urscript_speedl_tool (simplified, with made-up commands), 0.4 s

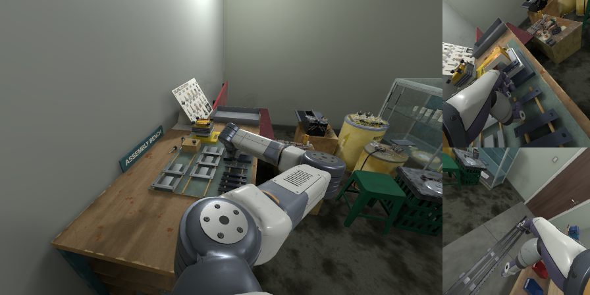R 570 281 -19, 0 100 0, 99 0 12, 96, tips 15 -12 123, 21 106 124, 4 106 125, -13 107 122, -28 104 102. L 71 507 699, 0 100 2, -22 2 -97, 16, tips 17 -25 107, 17 -69 108, 6 -44 74, -10 -40 66, -21 -39 59. Base. Head 83 31. Camera 556, 0 52 85, 100 0 0

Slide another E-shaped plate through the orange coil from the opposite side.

right: speedl(in_tool([0.000, 0.000, 0.000, 0.00, 0.00, 0.00]), a=5)
right: rq_move(0)
right: set_thumb([0.000, 0.000, 0.000])
right: set_index([0.000, 0.000, 0.000])
right: set_middle([0.000, 0.000, 0.000])
right: set_ring([0.000, 0.000, 0.000])
right: set_little([0.000, 0.000, 0.000])
left: speedl(in_tool([-0.002, -0.002, -0.147, 0.00, 0.00, 0.00]), a=5)
left: rq_move(211)
left: set_thumb([0.000, 0.000, 0.000])
left: set_index([0.000, 0.000, 0.000])
left: set_middle([0.000, 0.000, 0.000])
left: set_ring([0.000, 0.000, 0.000])
left: set_little([0.000, 0.000, 0.000])
set_base([0.000, 0.000, 0.000])
set_head([0.00, 0.00])
